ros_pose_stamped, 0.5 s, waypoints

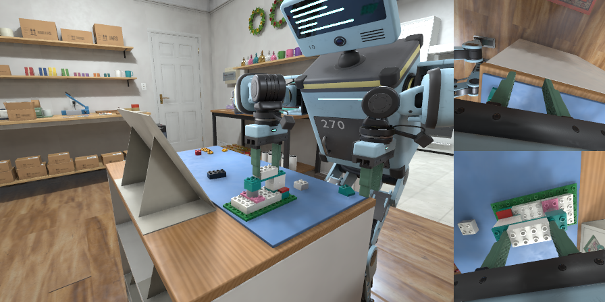R 574 13 106, 1 1 -100, 100 -2 1, 62. L 419 214 69, -2 1 -100, 100 -3 -2, 46. Base. Camera 1013 414 304, -59 -77 -24, -79 61 -2
right_pose: {position: {x: 0.5739, y: 0.0131, z: 0.1057}, orientation: {x: 0.715, y: 0.699, z: 0.004, w: 0.001}}
right_gripper: {position: 0.0624}
left_pose: {position: {x: 0.4189, y: 0.2136, z: 0.0690}, orientation: {x: -0.716, y: -0.698, z: 0.005, w: 0.009}}
left_gripper: {position: 0.0457}
base: {forward: 0.0000, left: 0.0000, turn_left: 0.000}

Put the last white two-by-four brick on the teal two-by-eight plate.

right_pose: {position: {x: 0.5740, y: 0.0133, z: 0.1067}, orientation: {x: 0.715, y: 0.699, z: -0.001, w: 0.001}}
right_gripper: {position: 0.0774}
left_pose: {position: {x: 0.3826, y: 0.1672, z: 0.0730}, orientation: {x: -0.757, y: -0.653, z: 0.001, w: 0.002}}
